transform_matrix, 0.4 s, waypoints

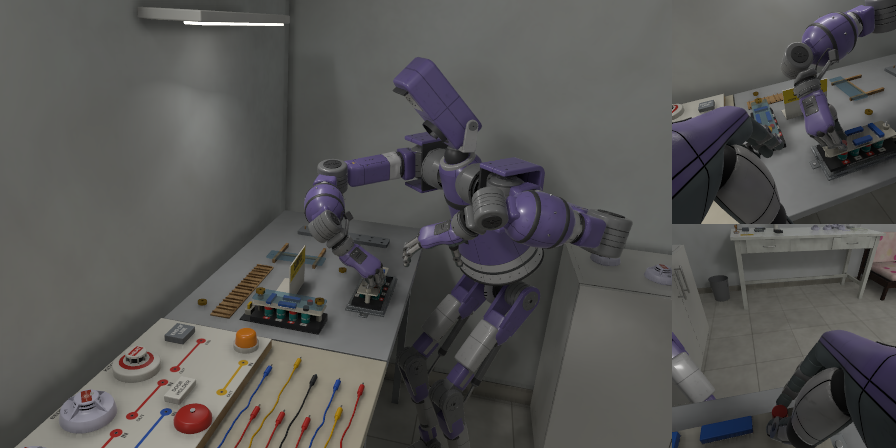R 374 65 898, -47 -22 -85, -36 93 -4, 4, tips 15 34 125, 15 61 126, 7 44 67, -10 41 59. L 361 297 1062, -27 -32 -91, -76 64 0, 96, tips 15 12 123, 21 -106 124, 4 -106 125, -13 -107 122. Base. Camera 1111 1274 1582, -42 -84 -35, -90 43 5
right matrix: -0.804 -0.364 -0.470 0.374 -0.290 0.930 -0.224 0.065 0.519 -0.044 -0.854 0.898; gripper: 0.004; thumb: 0.015 0.034 0.125; index: 0.015 0.061 0.126; middle: 0.007 0.044 0.067; ring: -0.010 0.041 0.059
left matrix: -0.585 -0.764 -0.271 0.361 -0.692 0.645 -0.324 0.297 0.422 -0.002 -0.906 1.062; gripper: 0.096; thumb: 0.015 0.012 0.123; index: 0.021 -0.106 0.124; middle: 0.004 -0.106 0.125; ring: -0.013 -0.107 0.122
base: 0.000 0.000 0.000

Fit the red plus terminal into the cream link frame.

right matrix: -0.799 -0.364 -0.478 0.373 -0.285 0.930 -0.232 0.066 0.529 -0.049 -0.847 0.892; gripper: 0.000; thumb: 0.016 0.038 0.123; index: 0.017 0.055 0.124; middle: 0.006 0.044 0.067; ring: -0.010 0.041 0.060
